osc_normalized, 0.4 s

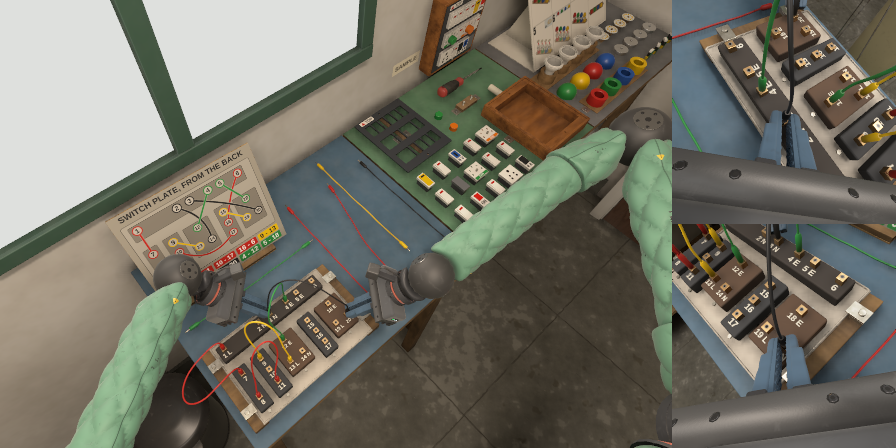R 633 -33 67, 41 58 -71, 82 -57 0, 7. L 759 113 65, -50 -50 -70, -71 71 0, 7. Base. Camera 394 245 1028, 38 -35 -86, -66 -75 2

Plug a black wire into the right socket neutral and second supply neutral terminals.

[0.001, -0.006, 0.001, 0.000, 0.000, 0.000, 0.60, -0.003, 0.001, 0.002, 0.003, -0.006, 0.003, 0.60, 0.000, 0.000, 0.000]
